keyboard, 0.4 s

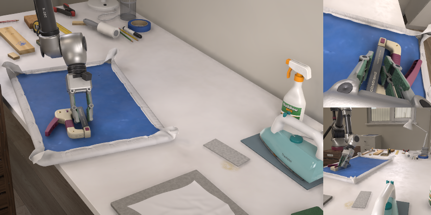R -223 950 1542, 17 80 -57, -96 0 -30, 31. Camera 998, 2 51 86, 100 -4 0

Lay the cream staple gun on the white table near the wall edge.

> x31
